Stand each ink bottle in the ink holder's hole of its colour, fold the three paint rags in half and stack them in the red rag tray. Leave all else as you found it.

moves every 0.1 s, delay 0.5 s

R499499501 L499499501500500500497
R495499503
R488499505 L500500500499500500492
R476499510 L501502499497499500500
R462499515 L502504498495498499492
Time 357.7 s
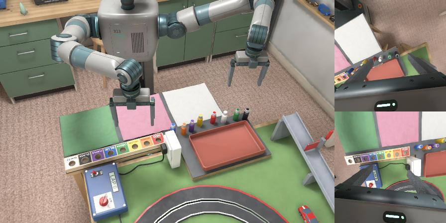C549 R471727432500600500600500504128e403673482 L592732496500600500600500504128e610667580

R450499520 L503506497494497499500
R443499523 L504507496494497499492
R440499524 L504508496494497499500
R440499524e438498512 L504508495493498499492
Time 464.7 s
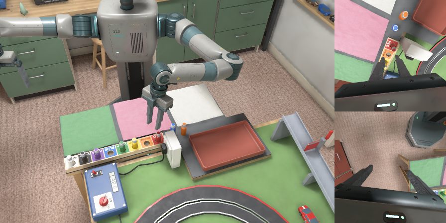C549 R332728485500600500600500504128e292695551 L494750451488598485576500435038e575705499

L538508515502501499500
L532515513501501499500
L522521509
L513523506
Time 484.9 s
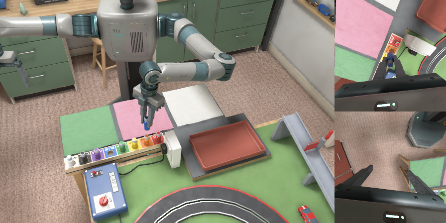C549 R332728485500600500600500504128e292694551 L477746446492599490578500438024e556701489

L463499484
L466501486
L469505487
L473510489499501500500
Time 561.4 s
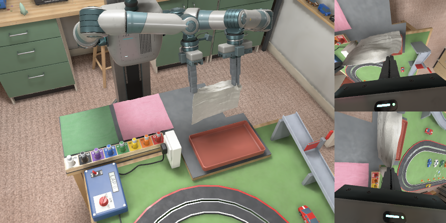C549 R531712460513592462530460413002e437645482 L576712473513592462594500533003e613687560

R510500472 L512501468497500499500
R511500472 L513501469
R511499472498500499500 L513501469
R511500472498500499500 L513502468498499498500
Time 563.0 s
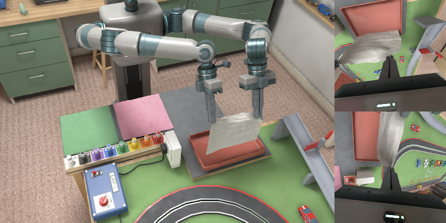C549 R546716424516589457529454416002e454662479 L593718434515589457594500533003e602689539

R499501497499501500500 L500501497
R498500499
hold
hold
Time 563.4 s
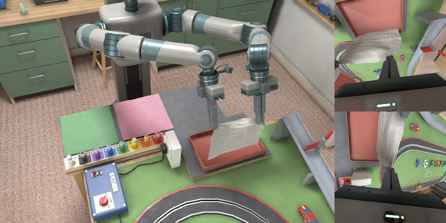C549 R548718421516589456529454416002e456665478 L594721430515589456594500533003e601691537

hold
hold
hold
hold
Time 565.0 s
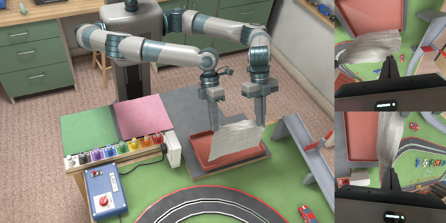C549 R548719420515588456528453416002e457666478 L594721429515589456594500533003e600691536

R499512500 L500512500499500499500
R499516500 L500516500
R498518501500499500500 L500518501
R498518503 L499518503
R496517507 L497517507
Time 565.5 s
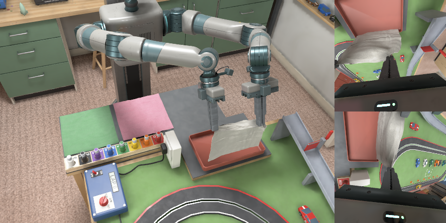C549 R548719420515588456528453416002e457666478 L594722429515588456594500533003e600692537

R495516510 L496517511501500500500
R494515514501500501500 L495515514502500500500e506505508
R493514516e496500498 L495513516e506505508
R492513516502500501500 L494513517502500500500
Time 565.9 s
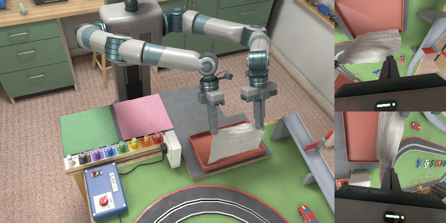C549 R548724419516588456529453417002e457668477 L595727428515588455594500533003e601694537

R492512516 L494513517
R493512516502500500500 L494513517502500500500
R493512515 L494513516502500500500
R493513515502500501500 L494513517502499500500
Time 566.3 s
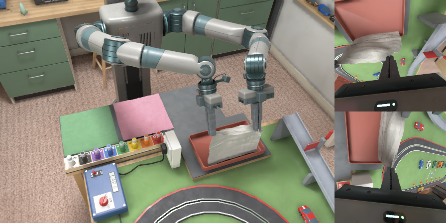C549 R547731423515589456529454416002e454669475 L594733432515589456594500533003e604697541

R493513516 L494513517502499500500
R493513516 L494513517502500500500
R493512516501501501500 L494513517502500500500
R493512515 L494513517502500501500
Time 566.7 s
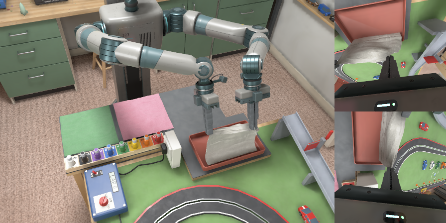C549 R545735428515589458530455416002e451668474 L592737437515589457595500533003e607700544

R493513515502500501500 L494513517
R493513515 L494513516502500500500
R493514515502500500500 L494513516502500500500
R493513515 L494514516
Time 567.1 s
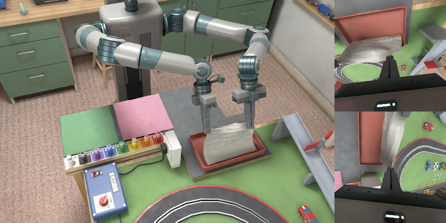C549 R544740433514590459530457415002e450668473 L590742442515590459594500533003e609702547

R493513515502500500500 L494514516502500500500
R493513515502500501500 L494514516502500500500
R493514515 L494514516
R493514514 L494514516502500500500e504503508
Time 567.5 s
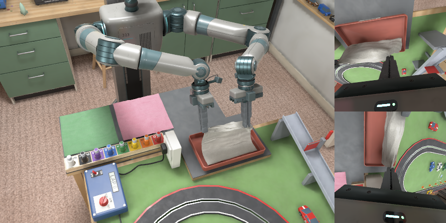C549 R542744438514591461530458414002e449668472 L588746447514591460594500533003e611704550

R494514514501500501500 L494514515e504503508
R494513513 L495513514502500500500e503503506
R495511512502500501500 L495512513e503505506
R496509509 L496509510e502505504
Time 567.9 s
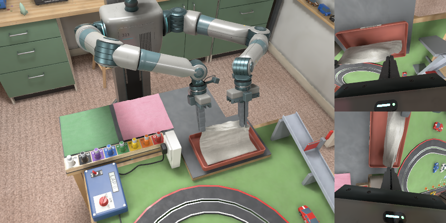C549 R540749442514592463530460413002e448669471 L587751452513591462594500533003e612706553

R497506506e502502500 L497506507501500500500e501505501
hold
hold
hold
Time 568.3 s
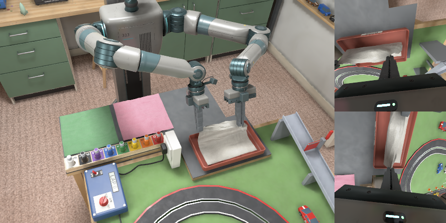C549 R539754446513592464531461413002e447670471 L585756456513592463594500533003e614707556

R498499501
hold
L499499501
R499499499 L500499500
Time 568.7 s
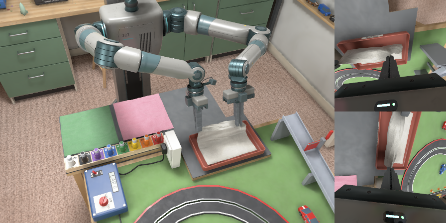C549 R538755448513593465531462413002e448670471 L585758458513592464594500533003e614708557

R500500496 L500500497
R501502493 L502501494
R502504489 L502503490
R503505486 L503504488
R504506485 L503505486
R505507485 L504505487500500500500
R505507485 L504505487
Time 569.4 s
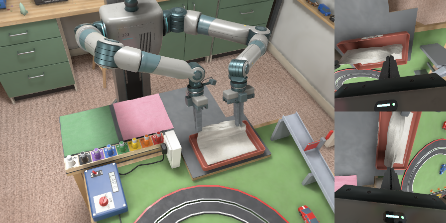C549 R539755447512593465531462413002e448670471 L585758458513592464594500533003e614708557

R504507486 L503506488
R504508487 L503507487
R503510487 L503509488
R504511487 L503509488
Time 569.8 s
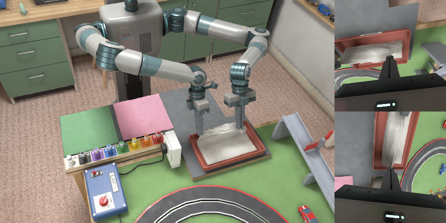C549 R540758442512593465531463412002e449674470 L586759453513593464595500533003e612709553

R503512488 L503510489
R503512488 L502511490
R502512489 L502512491
R502513490 L502512491
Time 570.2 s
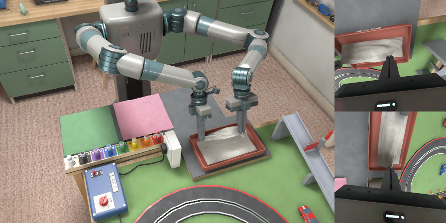C549 R542761438512593465531463412002e451677470 L588762449512593465594500533003e611711550

R502514491 L502512491
R502513491 L502512491
R502513492 L502512493
R502512493 L501511494
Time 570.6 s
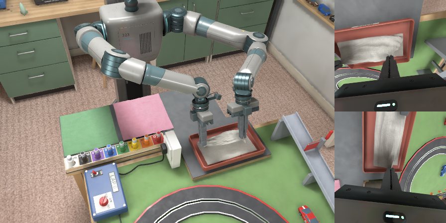C549 R544765433512593465531463413002e453682469 L589766445512593465595500533003e610713548

R501510495 L501509495
R500507496 L500506497
R499504498 L500503498
hold
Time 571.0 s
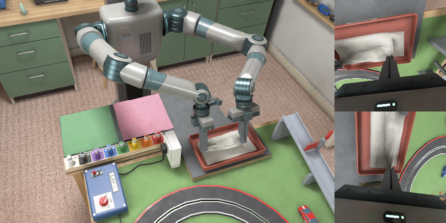C549 R545770430512593465531463413002e455686469 L590770442512593465595500533003e609715546

hold
hold
L497499500
L496500500
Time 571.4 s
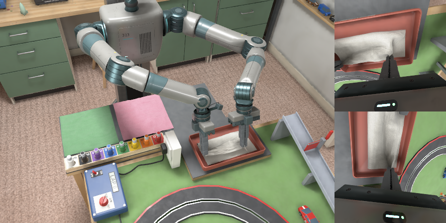C549 R545773428512593465531463413002e456688469 L590773440512593464595500533003e608716545

L493500499e497498495
L491501499
L490501498500499500500
L490502498
L490502498
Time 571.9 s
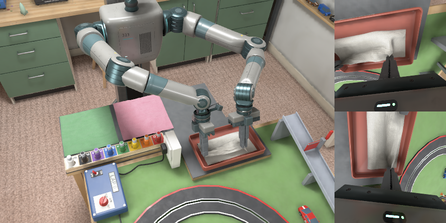C549 R545774428512593465531462413002e456689469 L590774440512593464594500533003e608717545

L490502499
L490503499
L491503499
L492503499
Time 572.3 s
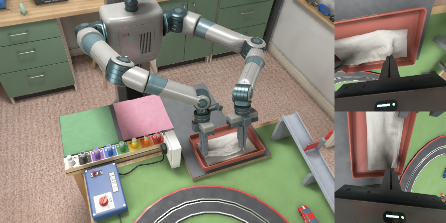C549 R545774428512593464531462413002e456689469 L588775439513593465594500533003e607716543

L493502499
hold
hold
hold
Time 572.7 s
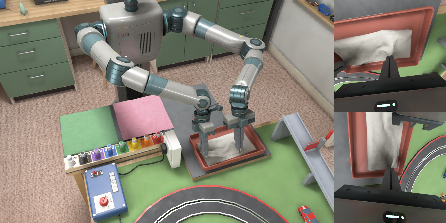C549 R545774428512593465531462413002e456689469 L585776438513593465594500534003e606717542

hold
R499499500 L501499501
R500500500 L502499501
R500501500 L505499502
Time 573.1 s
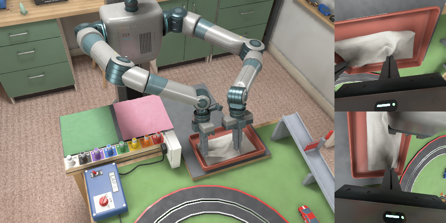C549 R545774428512593465531462413002e456689469 L584777438513593465594500534003e606717541

R500501500500501500500 L507498503
R500501500 L509498504
R500501500 L509498504500501500500
R501501500 L509499503
R501502500 L509499503
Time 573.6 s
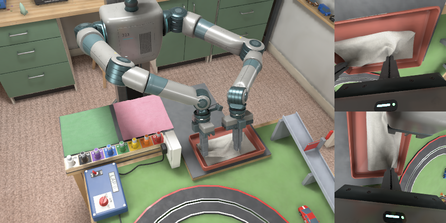C549 R546774428512593465531463413002e456689469 L584777438513593465594500533003e606717542

L509499503
R500502500 L509499504
L507498503
R500501500 L505498503
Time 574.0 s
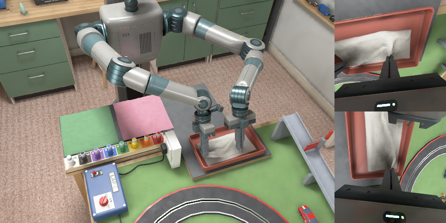C549 R546775427512593465530463412002e457690469 L587777439512593465594500533003e607718543

L503498502
hold
L500499501
hold
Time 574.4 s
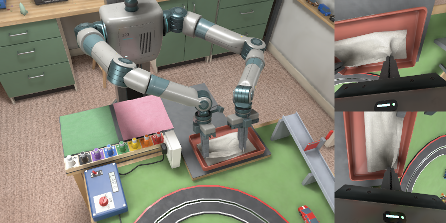C549 R547775427512593465530463412002e458691469 L591777440512593465595500533003e608718545

hold
R498499500500500499523 L499499500500500500528
hold
hold
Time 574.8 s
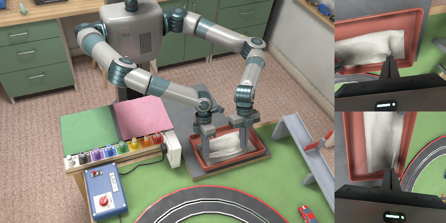C549 R547776427512593465530463412002e458691469 L592777440512593465595500533003e608718546

R499498501500500500500
L499498501
hold
hold
hold
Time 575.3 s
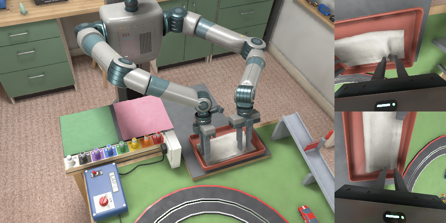C549 R547776427513593465530462412025e457691469 L592777440512593465595500533031e608718546

R498496501 L499496501
R498493501500500500503 L499492501
R498486501 L499484501
R499480501 L498478501
R499476501 L498473501
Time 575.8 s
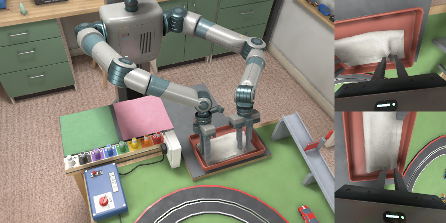C549 R547776427512593465530463412025e458691469 L592777440512593465595500533031e608718546

R499474501 L498471501500500500503e498485495
R499474501 L499471500
R499475501500500500503 L499473500
R499479500 L499478500
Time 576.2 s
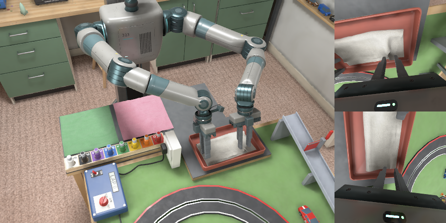C549 R547773427512593465530463412028e457689469 L592774440512593465595500533031e608716546

R499485501 L499484501
R498492501 L499490501
hold
hold
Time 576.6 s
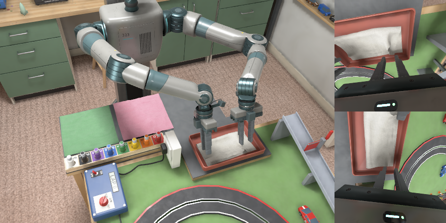C549 R547764427512593465530463412031e457685470 L592765440512593465595500533034e608711545

hold
hold
hold
L498502499503500500497
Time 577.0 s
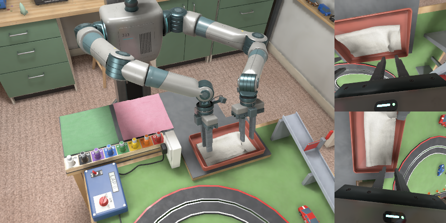C549 R547761427512593465530463412031e456683470 L592761440512593465595500533034e608710545

L498507498506500501494
L498513496510500503500
L497518494513500504497
L498521494514500504500
L497522495514500504500
L497522497511500503500
R499498501 L498522498
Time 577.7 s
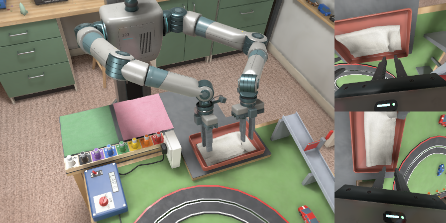C549 R547761427512593465530463412031e456683470 L592762440511594468595500533028e606710542

L498521499
L499519501
L499514501
L499508501
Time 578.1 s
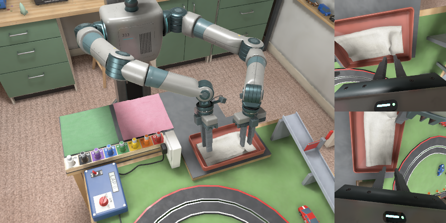C549 R547761427512593465530463412031e456683470 L591770438506598483595500532025e599711532

hold
L499501501
hold
hold
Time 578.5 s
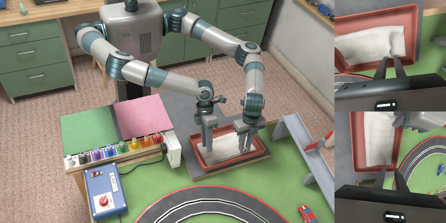C549 R547761427512593465530463412031e456683471 L591777437505599487595499533025e598715531

hold
hold
L498499500
hold
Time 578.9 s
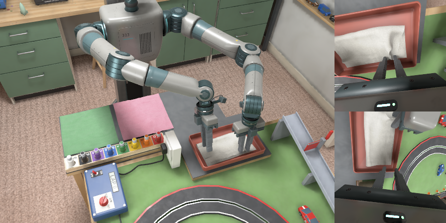C549 R547761427512593465530463412031e456683471 L591779437505599487595499533025e598716531

L499500500
L499501500
hold
L499501501
L499500501
L499500501
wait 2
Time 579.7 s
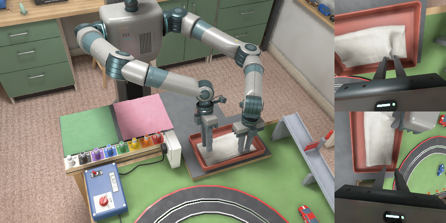C549 R547761427512593465530463412031e456683471 L591779437505599487595499533025e598716531

hold
L499500501500500500505
L501500501
L502501501500500500510
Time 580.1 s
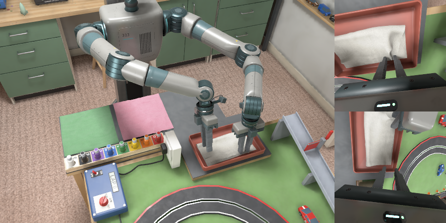C549 R547761427512593465530463412031e456683471 L591780437505599487595499533025e598716531

L503500502
L503500502500500500505
L503500502
L503501502500500500506
L503501502
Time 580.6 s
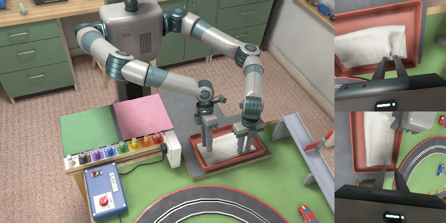C549 R547761427512593465530463412031e456683471 L592780437505599487595499533036e598717531

L504501502500500500506
L504501502
L504500502500500500506
L504500503
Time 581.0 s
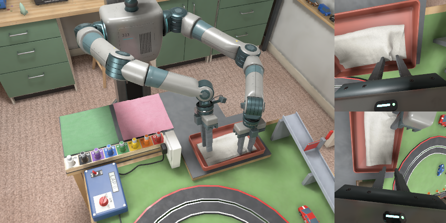C549 R547761427512593465530463412031e456683471 L593780437505599487595500533047e598717531

hold
hold
hold
hold
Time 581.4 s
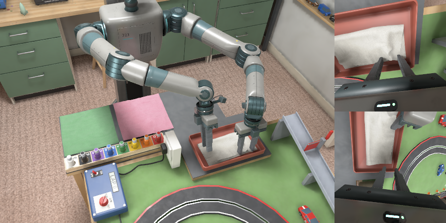C549 R547761427512593465530463412031e456683471 L594780438505599487595500532058e598717532

R499498501 L500496501500500499497
R499496501 L500490501
R498493502 L500477501500500500497
R497490503 L499465502500500500495
R495488506 L497455506500501500500
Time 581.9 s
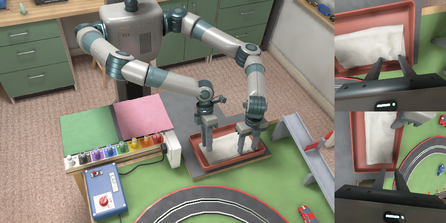C549 R547761427512593465530463412031e456683471 L595780438505599487595500532058e599717532

R493487511500500501500 L494452512500503500500
R489489521502500501500 L490459525501509499500
R484491532505500502500 L486471537501515498496e518488524
R479493540506500502500e485484498 L482482548502519498500e523493532
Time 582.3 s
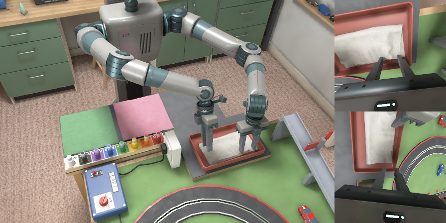C549 R547759427512593465530463412031e456682471 L595775438505599487595499532050e599714532

R477494545507500502500 L480487553502521498500e523495534
R476495547507500502500 L479489555502522498500e522497536
R476496548507500502500 L479491555502522498496
R476497548507500503500 L479492555503522499500
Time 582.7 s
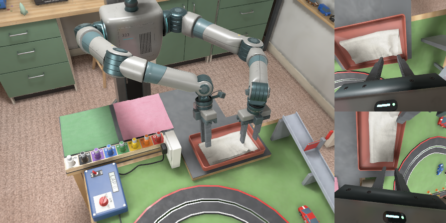C549 R544756433511593466530464412031e453678470 L593762444505599487597498525046e603709537

R475497548507500503500 L479492555503522499500
R474497547507500503500 L478491554503522499500
R472497544507500502503 L476491552502523498496
R469498538507500502500 L472492546502523498500
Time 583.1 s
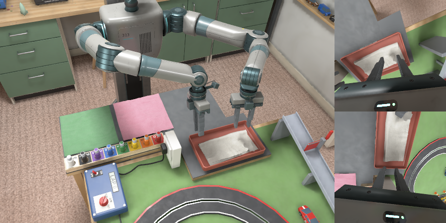C549 R537755447509596473531471409031e447672470 L587758462505599487600495501042e610707549

R465499531507500502500e478493494 L468494538503523498500e504496510
R458500524507500502500 L460496528504523499500e499496497
R451500516506500502500 L454498518504522499500e495495486
R445501506505500502500 L448500508503521500500
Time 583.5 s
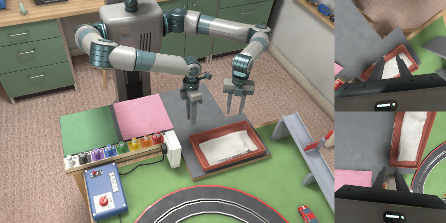C549 R529754463506598480532479408032e441668469 L580756479504599488597493476038e615707560

R442502497504500502500 L446501499503520500497
R442503491504500502500 L446502493503519500497
R443504488 L446503490503518500500
R443504487503500501500 L446503488503518500500
